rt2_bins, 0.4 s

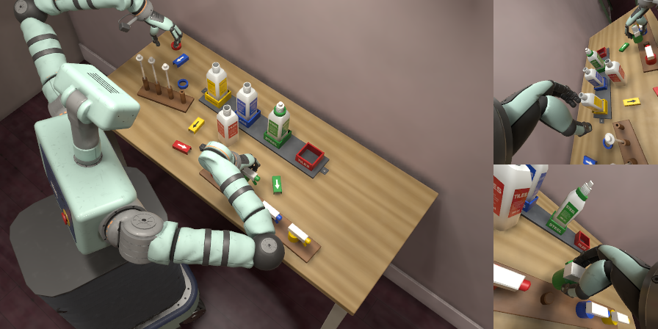R 457 -110 108, 0 -1 -100, 100 -2 0, 28, tips 13 19 104, 20 60 105, 5 59 105. L 426 308 306, 0 0 -100, -87 50 0, 40, tips 12 -13 105, 20 -66 105, 6 -66 105. Base. Camera 75 -755 1385, 27 45 -85, 86 -51 0

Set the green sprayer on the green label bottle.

0 178 156 175 129 128 176 213 128 128 128 128 128 128 128 128 128 128 128 128 128 128 128 127 128 128 128 128 128 128 128 128 128 128 128 128
